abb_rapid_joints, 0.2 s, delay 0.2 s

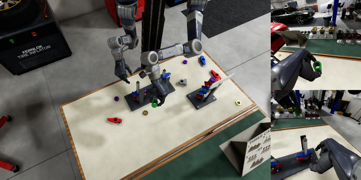R joints 23 -5 8 132 30 -90 9, 389 -239 198, 16 44 -88, 94 -35 0, 33, tips 15 14 124, 15 80 126, 6 43 74, -10 40 66, -21 39 60. L joints -21 74 -57 54 11 -96 116, 625 -125 289, 35 -30 -89, -65 -76 1, 16, tips 16 -25 124, 15 -66 125, 7 -45 63, -10 -43 56, -22 -42 51. Torso joints 637. Base. Camera 991 -262 1094, -49 5 -87, 13 99 -2
T_ROB_R: MoveAbsJ [23.4,-5.4,8.0,132.0,29.8,-89.7,8.8], vmax, fine, tool0;
T_ROB_R: g_MoveTo 32.8;
T_ROB_R: Set_thumb [14.7,13.5,124.0];
T_ROB_R: Set_index [14.9,79.5,125.6];
T_ROB_R: Set_middle [6.3,43.2,73.9];
T_ROB_R: Set_ring [-9.7,40.1,65.9];
T_ROB_R: Set_little [-21.4,38.8,59.5];
T_ROB_L: MoveAbsJ [-20.7,73.6,-56.8,54.1,11.2,-95.7,115.7], vmax, fine, tool0;
T_ROB_L: g_MoveTo 15.5;
T_ROB_L: Set_thumb [16.0,-24.8,124.2];
T_ROB_L: Set_index [14.9,-65.8,125.1];
T_ROB_L: Set_middle [6.7,-44.9,62.8];
T_ROB_L: Set_ring [-10.2,-42.9,56.0];
T_ROB_L: Set_little [-22.0,-41.6,50.8];
Set_torso [637.1];
Set_base [0.0,0.0,0.0];

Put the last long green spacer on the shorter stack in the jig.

T_ROB_R: MoveAbsJ [23.2,-5.1,7.8,131.7,29.4,-89.6,9.1], vmax, fine, tool0;
T_ROB_R: Set_thumb [14.8,13.5,124.0];
T_ROB_R: Set_index [14.9,79.2,125.6];
T_ROB_R: Set_middle [6.3,43.3,73.7];
T_ROB_R: Set_ring [-9.7,40.2,65.7];
T_ROB_R: Set_little [-21.0,39.0,59.7];
T_ROB_L: MoveAbsJ [-20.7,73.6,-56.7,53.5,11.2,-95.2,115.5], vmax, fine, tool0;
T_ROB_L: g_MoveTo 0.5;
T_ROB_L: Set_thumb [17.8,-40.8,120.1];
T_ROB_L: Set_index [17.3,-50.7,120.6];
T_ROB_L: Set_ring [-10.4,-43.1,55.9];
T_ROB_L: Set_little [-21.6,-41.6,50.7];
Set_base [-96.5,-31.5,-0.1];
